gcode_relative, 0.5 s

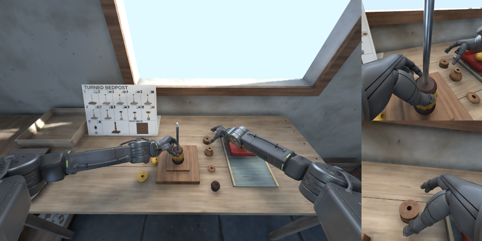R 666 -174 836, 16 55 -82, 96 -29 0, 81, tips 13 -8 104, 20 87 105, 6 87 105, -8 34 55, -18 33 50. L 521 15 909, 1 -65 -76, -100 2 -3, 28, tips 13 -10 105, 13 -64 105, 5 -37 57, -9 -35 50, -18 -34 46. Base. Head 0 42. Camera 138 0 1433, 74 0 -67, 0 -100 0

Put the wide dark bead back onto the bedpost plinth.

T2 G91 G1 X-0.1 Y0.0 Z-2.8 A0.0 B0.0 C0.0 S12.5
T2 M100 (thumb) 0.3 -5.7 -1.0
T2 M100 (index) 0.0 5.1 -0.8
T2 M100 (middle) 0.0 0.0 -2.1
T2 M100 (ring) 0.1 -0.9 -2.1
T2 M100 (little) -0.6 -1.2 -2.1
